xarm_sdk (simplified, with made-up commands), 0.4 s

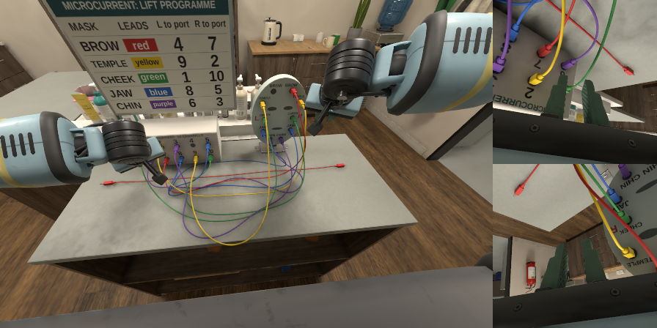R 571 -271 225, 56 -31 -76, 49 87 1, 21. L 553 269 113, 55 34 -77, -52 85 0, 21. Base. Camera 163 -8 486, 68 -7 -73, -10 -100 0
right.set_servo_cartesian([571.3, -271.4, 225.0, 179.3, 40.1, 150.0])
right.set_gripper_position(161)
left.set_servo_cartesian([553.3, 269.1, 113.5, 179.8, 40.0, -148.7])
left.set_gripper_position(161)
base.move(0.0, 0.0, 0.0)

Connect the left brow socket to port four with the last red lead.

right.set_servo_cartesian([567.4, -338.1, 152.0, 179.2, 40.1, 134.6])
left.set_servo_cartesian([555.7, 349.9, 93.3, 179.8, 39.8, -132.8])
